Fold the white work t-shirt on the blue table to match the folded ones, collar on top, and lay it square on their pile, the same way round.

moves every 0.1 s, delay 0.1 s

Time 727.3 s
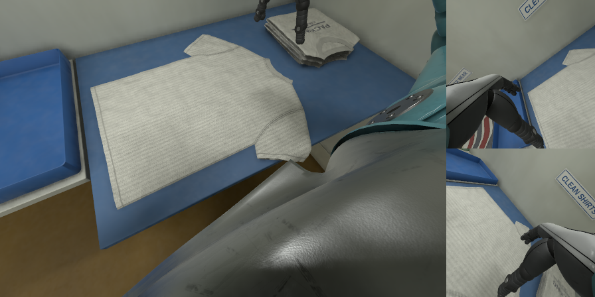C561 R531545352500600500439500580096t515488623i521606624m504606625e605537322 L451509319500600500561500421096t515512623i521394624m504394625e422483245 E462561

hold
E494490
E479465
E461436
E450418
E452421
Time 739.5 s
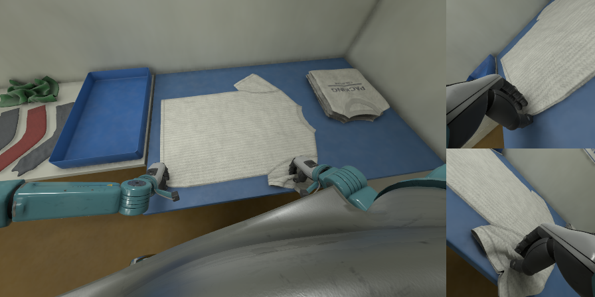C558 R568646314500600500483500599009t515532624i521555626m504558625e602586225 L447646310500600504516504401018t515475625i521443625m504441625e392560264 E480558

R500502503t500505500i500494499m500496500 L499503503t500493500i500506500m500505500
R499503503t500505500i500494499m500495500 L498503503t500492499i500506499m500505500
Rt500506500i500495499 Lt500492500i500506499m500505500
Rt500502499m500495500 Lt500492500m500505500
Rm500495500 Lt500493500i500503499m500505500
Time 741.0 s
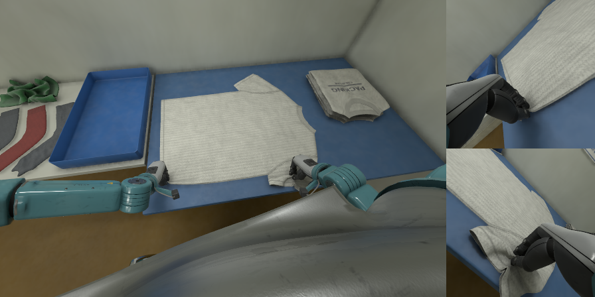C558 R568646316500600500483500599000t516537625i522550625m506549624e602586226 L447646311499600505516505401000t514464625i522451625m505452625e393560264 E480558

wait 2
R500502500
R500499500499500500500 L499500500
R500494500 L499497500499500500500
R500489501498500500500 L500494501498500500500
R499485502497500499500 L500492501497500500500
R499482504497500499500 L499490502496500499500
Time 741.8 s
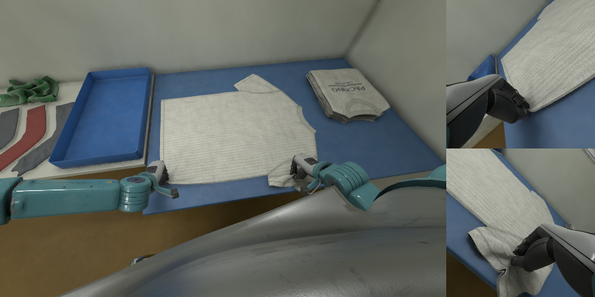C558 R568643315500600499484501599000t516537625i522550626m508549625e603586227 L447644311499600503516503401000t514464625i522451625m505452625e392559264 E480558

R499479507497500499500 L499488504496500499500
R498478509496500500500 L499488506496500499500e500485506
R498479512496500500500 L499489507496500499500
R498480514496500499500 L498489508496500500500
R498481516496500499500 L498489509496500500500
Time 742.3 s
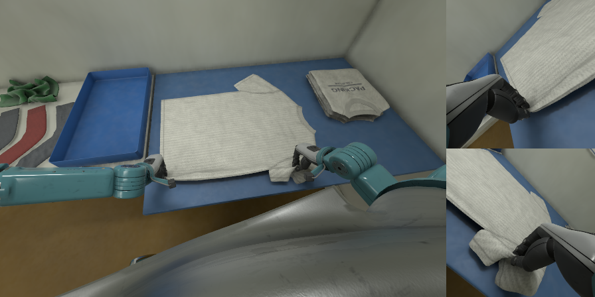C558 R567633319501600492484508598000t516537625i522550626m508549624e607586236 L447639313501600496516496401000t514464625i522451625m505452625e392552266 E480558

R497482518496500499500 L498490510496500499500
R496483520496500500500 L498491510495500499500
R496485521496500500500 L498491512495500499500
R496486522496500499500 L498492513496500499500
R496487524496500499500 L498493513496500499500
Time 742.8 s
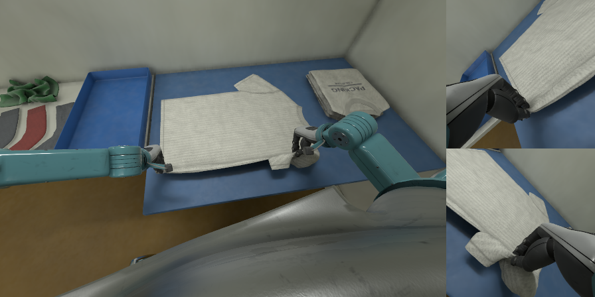C558 R566623329502599485484515597000t516537625i522550626m508549624e609588254 L446633318502599487516487402000t514464625i522451625m505452625e393546269 E480558

R496489524497500500500 L497494513496500500500
R496492522497499500500 L497496512497500500500
R497494518497499499500 L498497510497500500500e505493506
R498496514 L499498507e504493505
R498498510499500500500 L499499505499500499500
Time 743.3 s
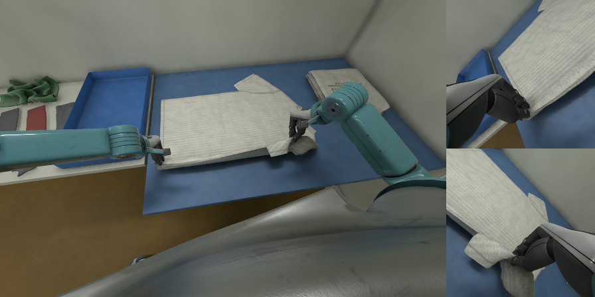C558 R564618340504598478484522596000t516537625i522550626m508549624e608587272 L444630325503598481516481403000t514464625i522451625m505452625e395542272 E480558

L499500503
hold
R500500500
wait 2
L500500499
hold
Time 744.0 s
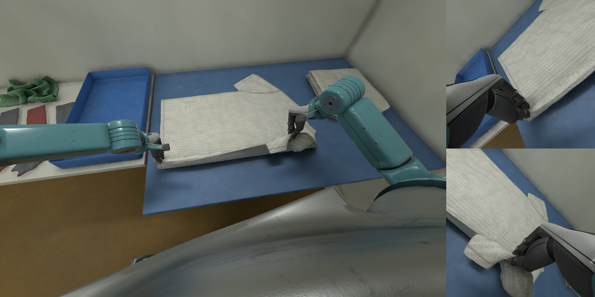C558 R564617343504597477484523596000t516537625i522550626m508549624e607586275 L444630326504598480516480403000t514464625i522451625m505452625e396541273 E480558

hold
hold
R500499504 L500500502499500500500
R499499507499500500500 L499499504
R498499511498500500500 L499499507498500500500
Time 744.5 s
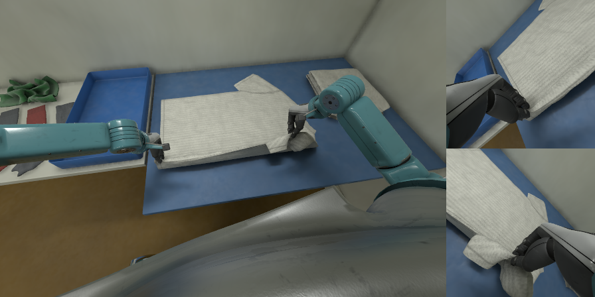C558 R564617344504597477484523596000t516537625i522550626m508549624e607586276 L444630326504598479516479404000t514464625i522451625m505452625e396541273 E480558

R497499515498500499500 L498499509498500500500
R497499519497500499500 L498499511497500500500
R496500522497500500500 L498500512496500500500
R495502525497500500500 L498501514496500499500
R495503526497500499500 L497502514496500499500
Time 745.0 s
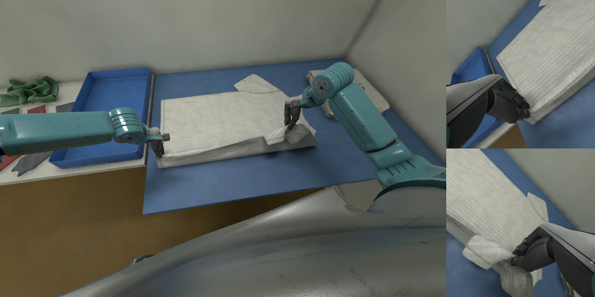C558 R562617352504596473484528595000t516537625i522550626m508549624e603585285 L443630331504597475516474405000t514464625i522451625m505452625e399541275 E480558

R495505526496500499500 L497503514496500499500
R495507526496500500500 L497503514496500499500
R496509525497500500500 L497504514497500500500
R496510524497500499500 L498505513497500500500
R496512522497500499500 L498507512496500499500
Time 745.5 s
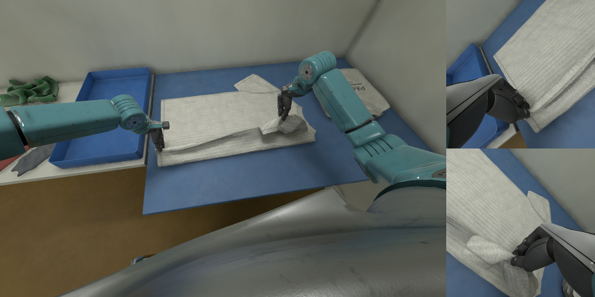C558 R560620367505594465484535592000t516537625i522550625m508549624e594583298 L442631339505594467516467407000t514464625i522451625m505452625e404544278 E480558

R496514521497500499500 L498507512496500499500
R496516519497500499500 L498508511496500499500
R497516517497500499500 L498509509496500500500
R498517515497500500500 L498509508496500500500
R498518514496500500500 L499509508496500499500
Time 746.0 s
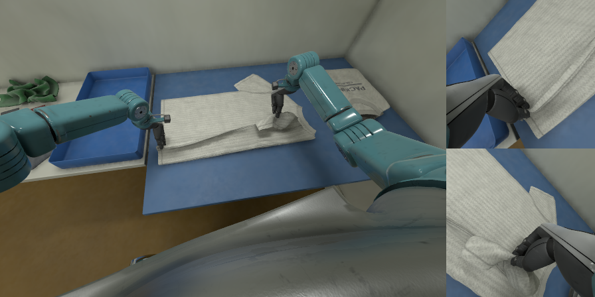C558 R558627376507591459485541590000t516537625i522550625m508549624e584581307 L441635344507591460515459410000t514464625i522451625m505452625e412549282 E480558

R498518511497500499500 L499510506497500499500
R498518508497500499500 L499509505497500500500
R499515505498500499500 L499507503497500500500
R499512504498500499500 L500506502498501500500
R499510503 L500505501498501500500
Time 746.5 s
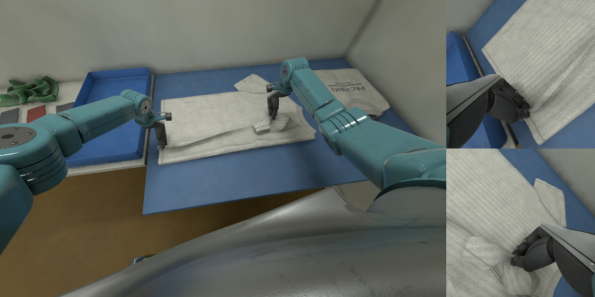C558 R557637382508588453486547587000t516536625i522550625m508549624e575578314 L441640347508588454515453413000t514464625i522451625m505452625e422556284 E480558

R500507501499500500500 L499504501
hold
R500501500
hold
hold
hold
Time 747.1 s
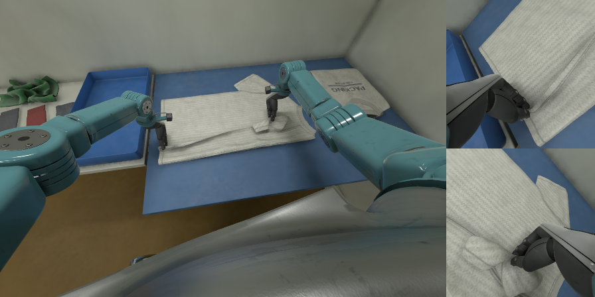C558 R557640382508587452486549586000t516536625i522550625m508549624e572577315 L440641347507588452514452414000t514464625i522451625m505452625e426557284 E480558

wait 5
R500501499 L500501500
R501502498
R501503496 L501502500
R501503495501500500500 L501503500
R501504494 L501503500501500500500
R501504494501500500500 L500503500
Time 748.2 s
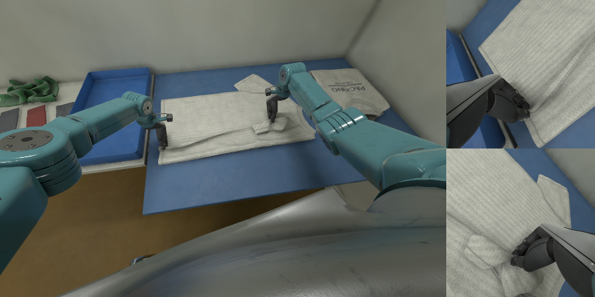C558 R557641381508587452486548586000t516536625i522550625m508549624e574578314 L441642347507588452514452414000t514464625i522451625m505452625e427558284 E480558

R501504496 L500502500501500500500
R500503497
L500501500
hold
L500500500
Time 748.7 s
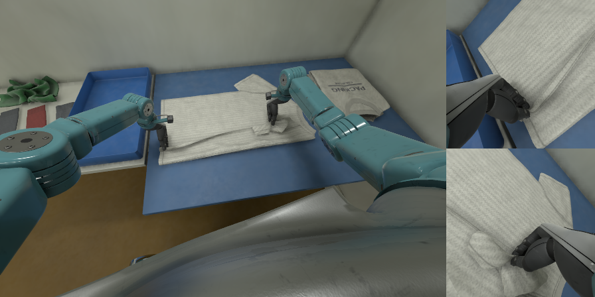C558 R557642379508588453486547587000t516536625i522550625m508549624e576580311 L441643347507588454514453413000t514464625i522451625m505452625e426559284 E480558

hold
hold
R500500500
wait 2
R500500500501500501500t504535483i497479489m497493495 L500500500501500500500t506465482i497520489m500508494
R500500500502500501500t501512494i499499498m497507499 L500500500502500500500t503487494i499500498m499493499
R501500500504500501500t499487500i500518501m497523502 L499500500503500501500t502511499i500479501m500480501
R500499500505500501500t500479500i499520500m499526501 L499499501505500501500t502519500i500474500m501477501e488492499
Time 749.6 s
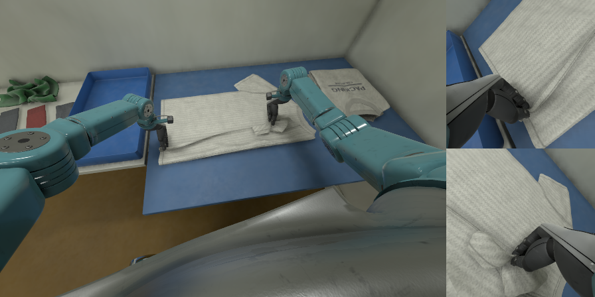C558 R557643379507589455485546588000t515537625i521551626m505550624e576581310 L441643347507589455514454412000t513463625i521450625m503451624e425558284 E480558

R500499500506500501500t500475500i499526499m500522501 L500499501507500501500t501525501i499474499m502480500
R501498501507500501500t500486500i500515499m500510500 L500499501507499501500t500515500i499486499m501487499
R500499501507500501500t500496500m500503500 L500499502507500501500t500505500i500496500m500494500
R500499502507500501500i500501500 L499499503507500501500
R500498503508500501500i500499500 L499499504507500501500
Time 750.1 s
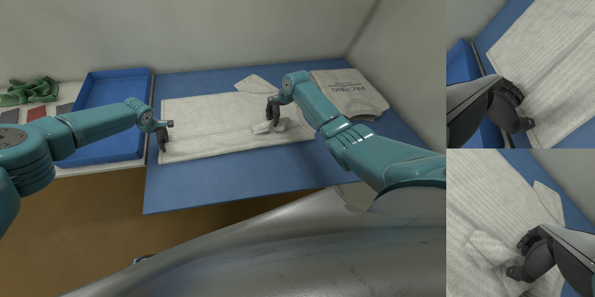C558 R557642379506594465484535592046t515516624i521577625m504577625e581584306 L441643348505594465515465408045t515484624i521423625m504424625e418555283 E480558

R500497503508500501500 L499499504508500501500
R499498503508500502500 L500499505508500501500
R499498505508500502500 L499499506508500501500
R499497507508500502500 L499499508508500502500
R499496508508500501500 L499499510509500502500e497504497
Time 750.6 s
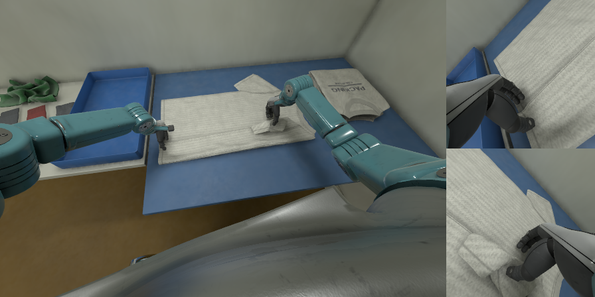C558 R557641382503598480484521596045t515517625i521576625m504577625e584587301 L440642351503598479516479404044t515483624i521424625m504424625e414553282 E480558

R499496509509500501500 L498498511509500501500
R498495509509500502500 L497499511509500501500
R498495509508500502500 L498498511508500501500
R498494509508500501500 L498498511507500501500
R497493508505500501500 L498496512505500501500
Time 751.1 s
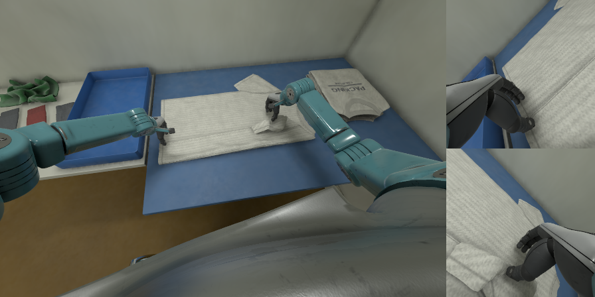C558 R556639387501600495483505598045t515517625i521576625m504577625e586588298 L439642358501600495516495401044t515483624i521424625m504424625e413554281 E480558

R497491507 L498494511503500501500
R497490508 L498491511
R496488508 L499489511
R496486507501500500500 L498486512
R496484507 L498483511
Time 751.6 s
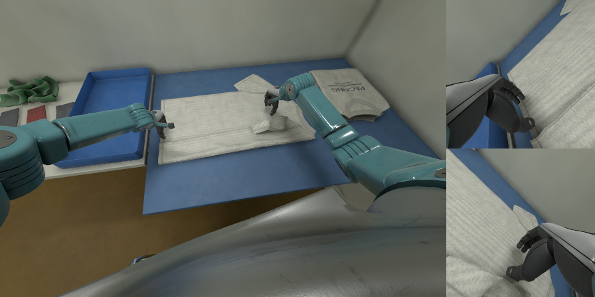C558 R555634391500600499483500599045t515517625i521576625m504577625e584587300 L438639363500600500517500401044t515483624i521424625m504424625e415554282 E480558

R496482507 L498480511
R495481507 L498479511
R495481506 L498478511e503487504
R495482505 L499480509e503487504
R496485504 L499482508
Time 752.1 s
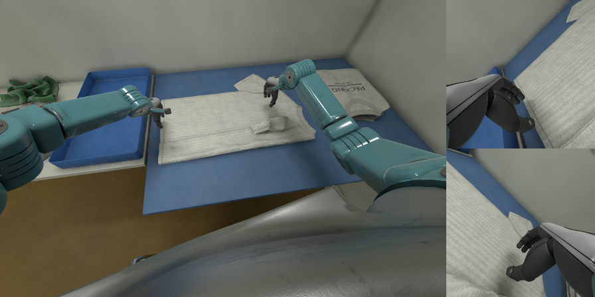C558 R552624395500600500483500599045t515517625i521576625m504577625e583584305 L437627370500600500517500401044t515483624i521424625m504424625e417549284 E480558

R497489503 L499487505
R498493501 L499492503
L499497501
hold
R500500501
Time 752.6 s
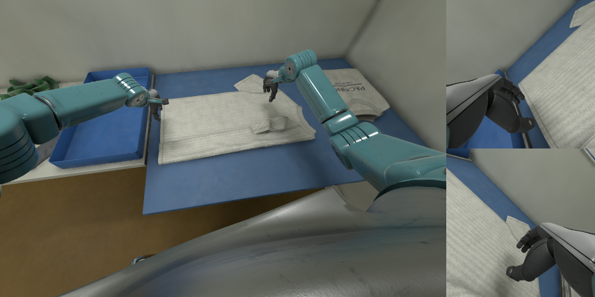C558 R551619397500600500483500599045t515517625i521576625m504577625e582583307 L437621372500600500516500401044t515483624i521424625m504424625e417546285 E480558

hold
Rt500501500
R501501497t500505500i500496500m500495500
R501501493502500500500
R503501487504500501500t500505500i500496500m500495500
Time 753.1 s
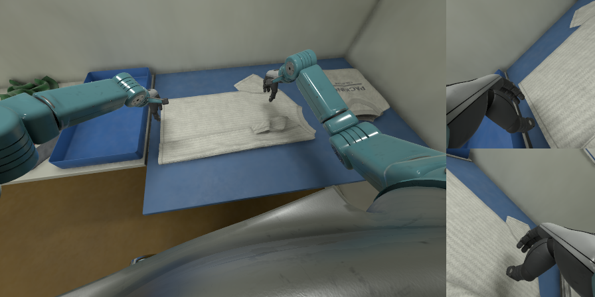C558 R551619396500600500483500599043t515518625i521576625m504576625e582583306 L436621373500600500517500401044t515483624i521424625m504424625e417546285 E480558

R504502482506500501500t500505500i500496500m500495500
R505503478507501501500t500504500i500496500m500495500
R505505475509500502500t500505500i500496500m500495500
R505507474509500502500t500505500i500496500m500495500
R506508474509500501500t500505500i500496500m500495500e519509466
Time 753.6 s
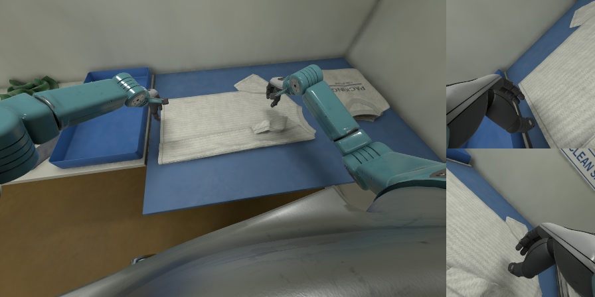C558 R552620388498599511484489598030t515524625i521570625m504568625e591589294 L436621372500600500516500401044t515483624i521424625m504424625e417546284 E480558

R505509476509500501500t500505500i500496500m500495500
R504511476509500502500t500505500i500496500m500495500
R504511477509500502500t500505500i500496500m500495500
R505512478510500502500t499505500i500496500m500495500
R505513479509500501500t499505500i500496500m500496500
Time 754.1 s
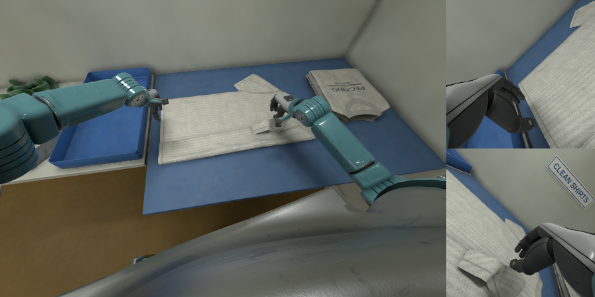C558 R555625374495595530484470594015t516532625i521563625m504560625e598594275 L436621372500600500516500401044t515483624i521424625m504424625e417546284 E480558

R504514480507500501500i500496500
R504515482507500501500i500496500
R504518482507500501500t501504499i500498500m500499500
R504519483506500501500t500501500i500498500
R503518486505500501500
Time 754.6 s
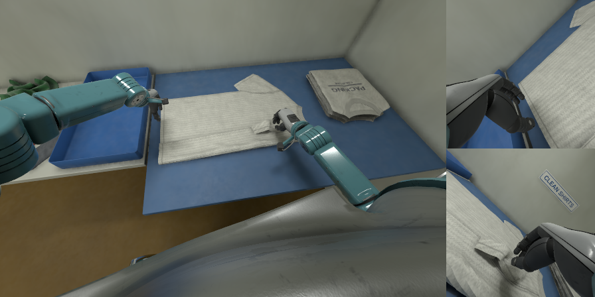C558 R557631365493590542485457589005t515537625i521558625m504556625e596598256 L436621372500600500516500401044t515483624i521424625m504424625e417546284 E480558

R502515490504500501500t500499500
R502512493t500499500m500501500
R501506496502500500500
R501503498
hold
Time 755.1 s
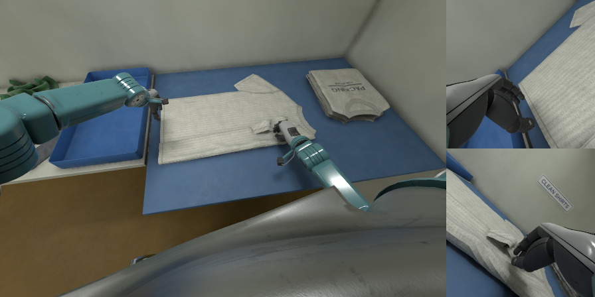C558 R558639359491587549485450585004t515537624i521557625m504556625e592600248 L436621372500600500517500401044t515483624i521424625m504424625e417546284 E480558

hold
R499500501499500500500
R498501501498500500500
R497502502497500500500
R495505504495501499500
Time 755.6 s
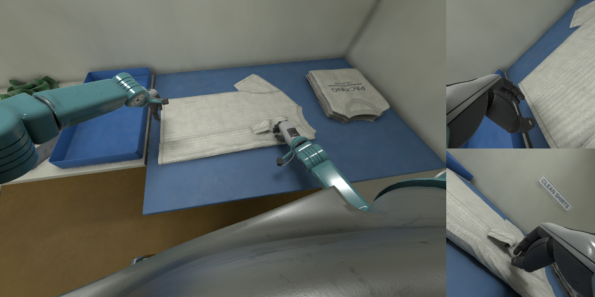C558 R558640359491587548485451586004t515537624i521557625m504557625e592600248 L436621372500600500517500401044t515483624i521424625m504424625e417546285 E480558

R494506506494500499500
R493506508493500499500
R494505510493500499500
R495502513494500499500
R496500517
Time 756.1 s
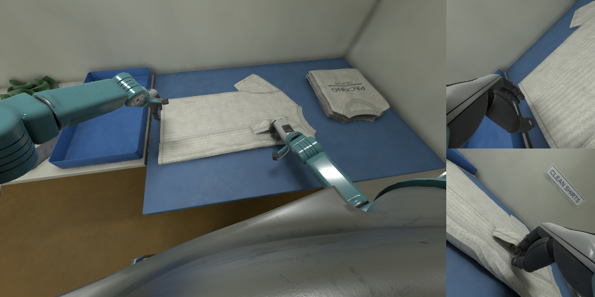C558 R555643362493592539485461591004t515537625i521557625m504557625e592600256 L436621372500600500517500401044t515483624i521424625m504424625e417546285 E480558

R498500520498500499500
R498500522
R498500523499500500500
R498500523499500500500
R499500522
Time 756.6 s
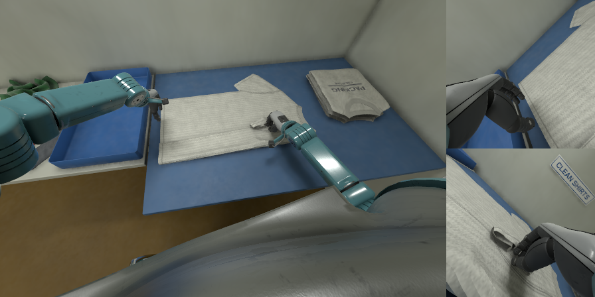C558 R554643373494594535485465592004t515537625i521557625m504557625e590600268 L436621372500600500517500401044t515483624i521424625m504424625e417546284 E480558

R499499521
R499499521
R499500521
R499500521
R499499521
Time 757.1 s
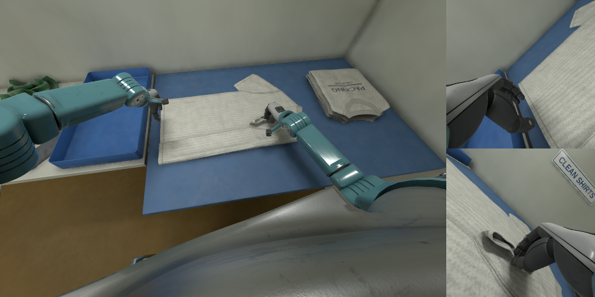C558 R553643385494594534485465593004t515537625i521557625m504557625e587598280 L436621372500600500517500401044t515483624i521424625m504424625e417546285 E480558

R500499520
R500500517
R500500513
R499499509
R499499505
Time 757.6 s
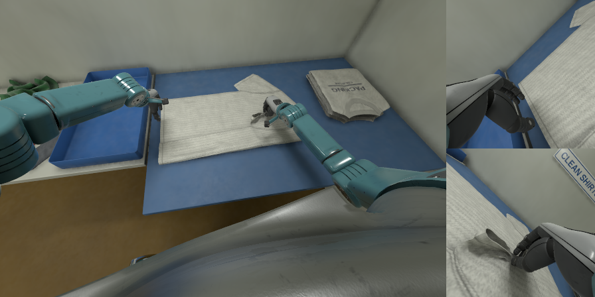C558 R553643394494594534485466593005t515537625i521557625m504557625e584595289 L436621372500600500517500401044t515483624i521424625m504424625e417546284 E480558

hold
R500500500
hold
hold
R501500504
R502500509
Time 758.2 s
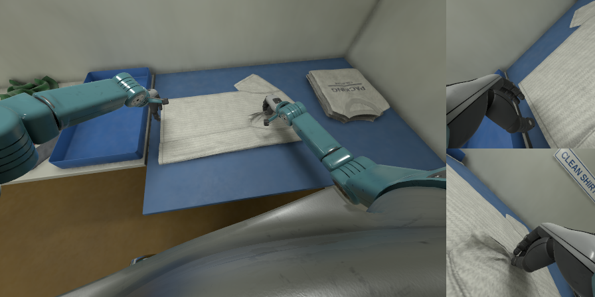C558 R553643396494594534485465593005t515537625i521557625m504557625e584595290 L436621372500600500516500401044t515483624i521424625m504424625e417546285 E480558

R503500516
R503501520
R502500522
R501500522499500500500
R499498522498500500500
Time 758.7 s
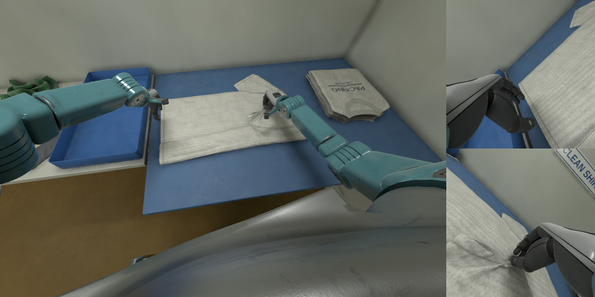C558 R554643405494594534485466593005t515537625i521557625m504557625e581591298 L436621372500600500517500401044t515483624i521424625m504424625e417546285 E480558

R498496522497500500500
R496491521496500499500
R496487520495500499500
R496484516494500499500
R497483511494500499500
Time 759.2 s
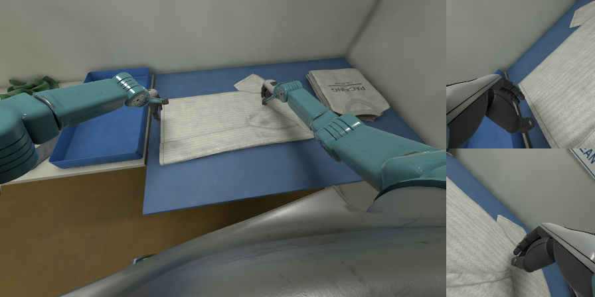C558 R553640415495596528484472595005t515537625i521557625m504557625e574581311 L436621372500600500517500401044t515483624i521424625m504424625e417546284 E480558

R496482507495500499500
R494481505495500499500
R492479504495500499500
R491478502495500499500
R493482500496500499500
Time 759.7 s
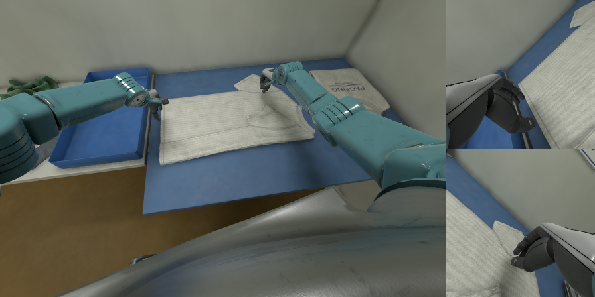C558 R550629419497598517484482597005t515537625i521557625m504557625e570573318 L436621372500600500517500401044t515483624i521424625m504424625e417546284 E480558

R496487500497500499500
R498494500
R499498500
hold
hold
hold
